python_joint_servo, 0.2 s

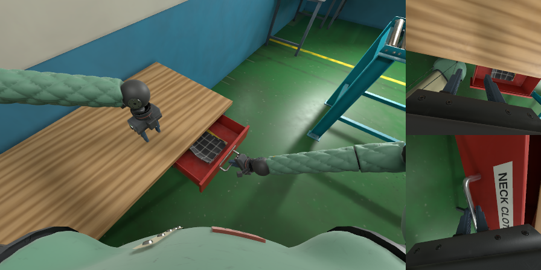R joints 54 52 -113 107 -12 -21 -16, 569 -167 689, 44 55 -72, 45 56 70, 12. L joints 89 56 -110 133 75 -75 130, 536 204 1021, 0 0 -100, 77 -63 0, 51. Torso joints 835. Base. Head 0 54. Camera 133 -2 1584, 58 0 -82, 0 -100 0
right.servo_j([0.947, 0.904, -1.973, 1.872, -0.212, -0.360, -0.285])
right.gripper.move(0.012)
left.servo_j([1.552, 0.976, -1.914, 2.320, 1.308, -1.314, 2.266])
left.gripper.move(0.051)
torso.move(0.835)
base.move(0.000, 0.000, 0.000)
head.move(-0.001, 0.948)

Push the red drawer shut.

right.servo_j([0.962, 0.851, -1.965, 1.841, -0.180, -0.370, -0.279])
right.gripper.move(0.000)
left.servo_j([1.552, 0.977, -1.914, 2.320, 1.309, -1.314, 2.265])
head.move(-0.001, 0.947)
